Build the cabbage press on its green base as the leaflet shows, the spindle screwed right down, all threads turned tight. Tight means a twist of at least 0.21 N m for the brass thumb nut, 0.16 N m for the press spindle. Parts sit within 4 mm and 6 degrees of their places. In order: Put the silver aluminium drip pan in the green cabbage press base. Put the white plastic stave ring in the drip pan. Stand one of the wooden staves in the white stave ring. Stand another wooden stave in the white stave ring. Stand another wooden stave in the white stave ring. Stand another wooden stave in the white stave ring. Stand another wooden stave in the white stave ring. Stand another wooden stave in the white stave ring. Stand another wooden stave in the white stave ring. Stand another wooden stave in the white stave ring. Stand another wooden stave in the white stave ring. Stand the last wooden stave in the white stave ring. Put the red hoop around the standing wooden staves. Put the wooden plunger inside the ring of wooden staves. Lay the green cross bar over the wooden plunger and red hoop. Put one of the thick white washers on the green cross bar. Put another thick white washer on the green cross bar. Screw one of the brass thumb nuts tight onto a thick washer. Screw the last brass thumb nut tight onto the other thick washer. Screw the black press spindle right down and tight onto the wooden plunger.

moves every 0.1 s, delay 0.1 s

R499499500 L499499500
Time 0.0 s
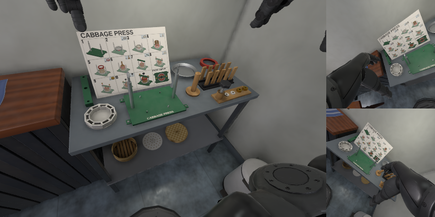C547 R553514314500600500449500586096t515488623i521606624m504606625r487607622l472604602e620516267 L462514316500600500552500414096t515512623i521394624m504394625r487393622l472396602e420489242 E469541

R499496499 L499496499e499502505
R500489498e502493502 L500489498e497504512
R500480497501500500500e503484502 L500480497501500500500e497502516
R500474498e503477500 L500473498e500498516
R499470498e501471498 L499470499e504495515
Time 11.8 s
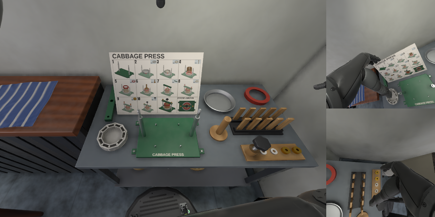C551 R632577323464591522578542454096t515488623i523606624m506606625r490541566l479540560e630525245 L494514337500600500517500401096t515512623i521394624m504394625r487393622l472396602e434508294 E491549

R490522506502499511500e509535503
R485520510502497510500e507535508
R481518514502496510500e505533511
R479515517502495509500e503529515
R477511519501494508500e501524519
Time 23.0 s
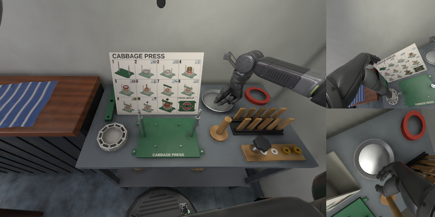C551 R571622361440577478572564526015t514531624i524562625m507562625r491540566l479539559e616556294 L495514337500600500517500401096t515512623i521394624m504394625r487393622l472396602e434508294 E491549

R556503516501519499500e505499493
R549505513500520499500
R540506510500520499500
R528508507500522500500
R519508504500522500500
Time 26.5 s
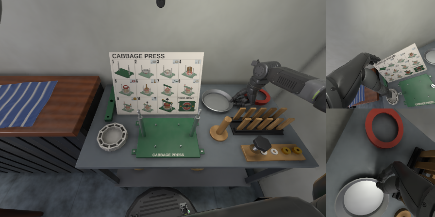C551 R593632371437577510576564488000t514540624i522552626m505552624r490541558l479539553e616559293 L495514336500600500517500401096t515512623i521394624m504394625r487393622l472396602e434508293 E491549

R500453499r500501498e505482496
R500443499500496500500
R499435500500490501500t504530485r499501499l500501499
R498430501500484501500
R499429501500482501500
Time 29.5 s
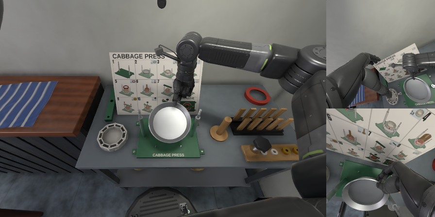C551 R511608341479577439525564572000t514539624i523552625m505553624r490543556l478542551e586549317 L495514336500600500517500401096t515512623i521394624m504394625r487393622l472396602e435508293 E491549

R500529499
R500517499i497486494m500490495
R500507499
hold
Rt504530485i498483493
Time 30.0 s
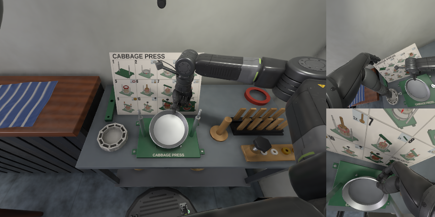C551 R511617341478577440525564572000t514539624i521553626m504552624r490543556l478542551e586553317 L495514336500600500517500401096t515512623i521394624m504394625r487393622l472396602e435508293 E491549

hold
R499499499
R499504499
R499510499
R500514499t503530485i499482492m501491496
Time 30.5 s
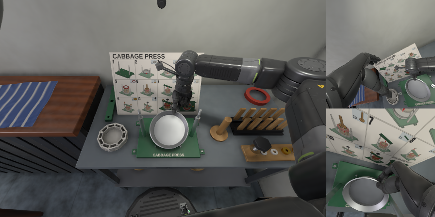C551 R511619341478577440525564572000t514539624i520552626m504552624r490543556l478542551e586554317 L495514337500600500517500401096t515512623i521394624m504394625r487393622l472396602e435508294 E491549

R500515499e499505500
R499514498i498484493
R499512498i497488495m500490495
R499508499
hold
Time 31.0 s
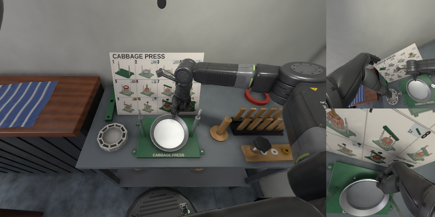C551 R511626341478576439525564572000t514539624i526551626m505553625r490543556l478542551e585557317 L495514336500600500517500401096t515512623i521394624m504394625r487393622l472396602e435508294 E491549

R499499499
Ri494490495
hold
R498502499t504530485i495488495
R496507501i496485493
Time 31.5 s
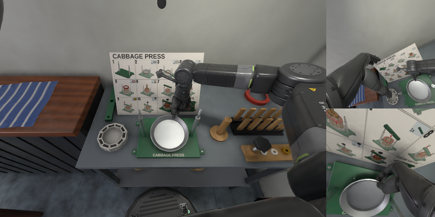C551 R511627341478577439525564572000t513540624i524552626m505553625r490543556l478542551e585557317 L495514337500600500517500401096t515512623i521394624m504394625r487393622l472396602e435508294 E491549

R495512501
R497514500i495487494m501489494
R498511499
R499506499
Rt505529486i496484493m498488494
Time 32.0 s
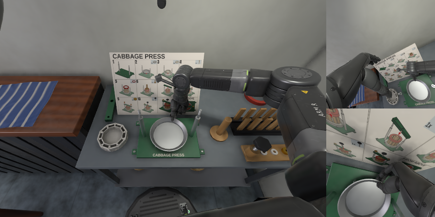C551 R510633341478576439525565572000t513540623i523552626m508553625r490543556l478542551e583561317 L495514337500600500517500401096t515512623i521394624m504394625r487393622l472396602e435508293 E491549

hold
hold
hold
Lr500502500
Li501500500m501500500r500520501l501508504
Li502500500r501551487l503537506
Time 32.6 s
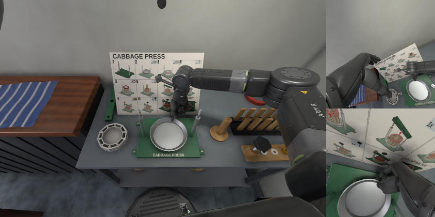C551 R510633342478576439525564572000t513540624i524551626m505553625r490543556l478542551e583561317 L495514337500600500517500401096t515512623i521394624m504394625r487399622l472397603e435508294 E491549

Li502500500m502500500r502562458l507561486
Rt506529485m500489494 Lr502542447l506554460
Lr502516462l505527456
Lr501502486l501504474
Lr500500498l500500491
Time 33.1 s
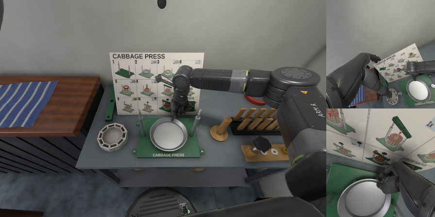C551 R510633342478576439525564572000t513541623i524552626m507553625r490543556l478542551e583561317 L495514337500600500517500401096t515512623i523394624m506394625r490460570l479462565e435508294 E491549

L498501499t500498501i501506501m500503500r500499496l500499494
R498499499 L493512501500502500500t500492501i501511501m500508500e487503500
Rt505522491i497488495m499491496 L487526504500503500500t500489501i500514501m500512500e473506499
Rt502508498i499496499m500497499 L479539508500504500500t500487501i500512500m500512500e461507496
R498498500t500499500i500501500m500501500 L476548509500506500500t500488500i500511500m500512500e457510495
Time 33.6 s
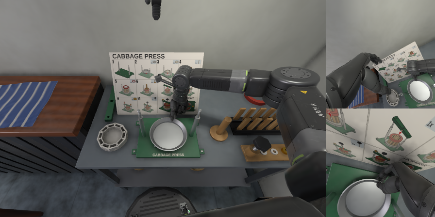C551 R509632342478576439525564572000t514540624i524552626m507553625r490543556l478542551e582561318 L491523339499600500513500401079t515501624i524409626m506406625r490460566l479461559e426510293 E491549

R500493504i500501500m500501500 L473555510499507499500t500488500i500511500m500512500e457519497
R502485508501499500500t500499499i500503500m500502499 L472559510499507499500t500488500i500512500m500512500
R504472510503498500500t500499499i500505501m500503500 L471561510500507500500t500488500i500512500m500512500
R508462508507495500500t500496499i501509499m500506500r500499501l500499501e510478498 L471561509500507500500t500489500i500505500m500512500
R524459503511492499500t501494500i500511500m500506500r500499502l500500503e526474490 L472561506500507500500t500491500i500505500m500505500
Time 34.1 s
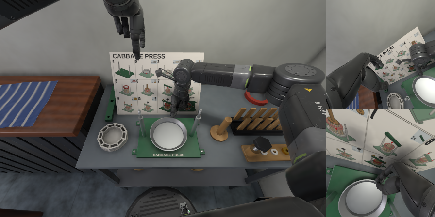C551 R511623345480579442523561575004t513536623i524554627m507557625r490543556l478542551e585556317 L478553344500600500501500400043t515483625i524426626m506424625r490460566l479461559e406524292 E491549

R542461498514490499500t501496501m500504500r500498506l500499504e542476479 L471562502500507500500t500498500m500504500e465546493
R556467495513490499500t501498501r500499504l501498506e552482469 L472561498500508500500t500497500e465546488
R563470495512490499500r500498504 L472562496500508500500t500496499i500503499m500504499e468542484
R564473498512490499500r500498503l501500502 L472562493499507500500t500498500i500500499m500501500e468536479
R563471503514489499500r500499503l501500502 L472561490500507500500i500499500
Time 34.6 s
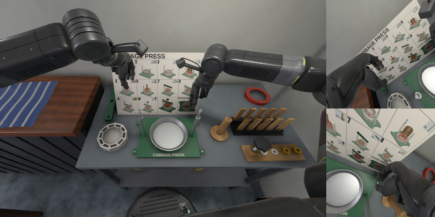C551 R538608345490590459510542590014t514532624i523562626m507561625r490540562l478540558e609547302 L464584344499600499488499401032t515477624i524430625m506429625r490460566l479461559e390545286 E491549

R562470509515488499500 L472561486500507500500
R560468514514489498500r500500502 L472561483500506500500
R558467519513490498500r500501502 L473559483500505500500
R555466523513490499500 L475556484500505499500e481524472
R552466526513490499500 L478550486500505499500e484517475
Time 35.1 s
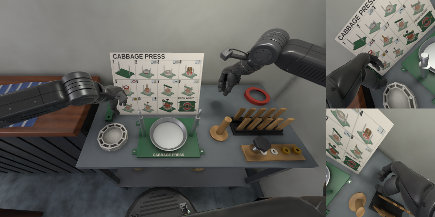C551 R567593355497598480493520598014t514532624i523562626m507561625r490540566l479540559e624546282 L451614337499600499478499402034t515477625i524428625m506429625r490460566l479461559e378561272 E491549

R549466527512491499500 L482543488500505500500e489515480
R542470525511492499500 L487533492500505500500
R535475522510493499500 L492524495500505500500
R526481517508494499500 L496512497
R519486512506496499500
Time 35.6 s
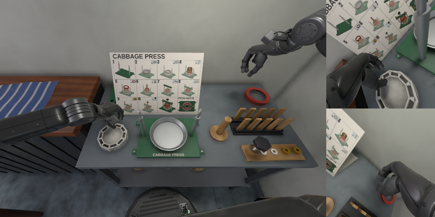C551 R587580367499600497480502598014t514532624i523562626m507561625r490540566l479540559e627546276 L445629333499600499470498405034t515478625i524428625m506429625r490460566l479461559e374566265 E491549

R510492505 L499500499500500500500
R503496501 L499499500
hold
hold
hold
hold
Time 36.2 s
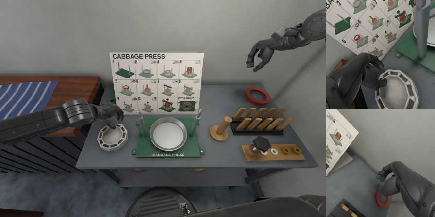C551 R590578369500600500478500598014t514532624i523562626m507561625r490540566l479540559e628546276 L445629333499600498470498405034t515478625i524428625m506429625r490460566l479461559e374566265 E491549

hold
L499498499
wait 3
L499506499
L500512499
L500515499
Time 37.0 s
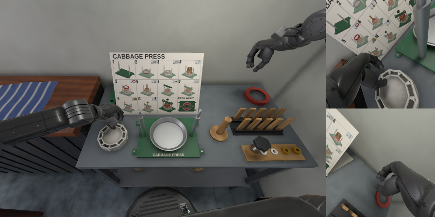C551 R590578369500600500478500598014t514532624i523562626m507561625r490540566l479540559e628546276 L445632333499600498470498404034t515478625i524428625m506429625r490460566l479461559e374567265 E491549

L500512500t500497500i500503500m500503500
L500508499t500491500i500508500m500508500
Lt500488500i500512500m500512500
L499501499t500489500i500512500m500511500
L499501499t500493498i499503499m500503499r500500499
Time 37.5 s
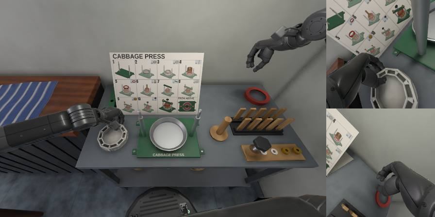C551 R590578369500600500478500598014t514532624i523562626m507561625r490540566l479540559e628546276 L445635333499600499470498405017t515469625i524438626m506438626r490460566l479461559e375569265 E491549

Lt502482493i498506497m500507496r500500497l500500498
L499502499t503471487i498511495m499511493
Li498513495m499513493r500500497l501500497
Lt503471488i498515495m499515493r500500497
Ll501499498
